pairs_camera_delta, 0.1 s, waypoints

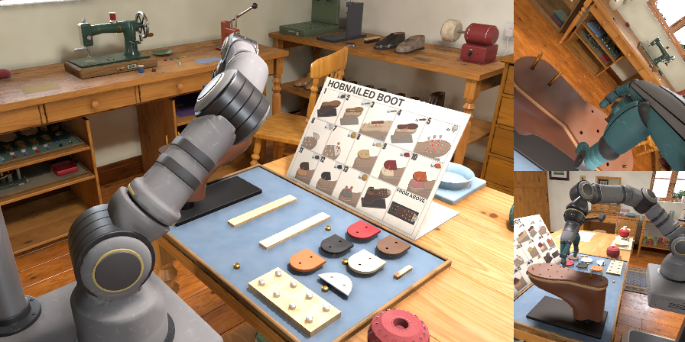R -106 -104 1126, 2 89 45, -62 -34 71, 39, tips 13 5 98, 13 76 101, 5 37 62. Base. Camera 609, -1 -90 -43

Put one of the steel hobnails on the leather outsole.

position x=+23 y=+28 z=-55 rotation rx=-0.5 ry=+5.4 rz=+3.7 grip=-13 thumb thumb_x=+0 thumb_y=+11 thumb_z=-7 index index_x=+0 index_y=-10 index_z=-10 middle middle_x=+0 middle_y=+0 middle_z=+0 | base forward=+1 left=-1 turn_left=+0.0
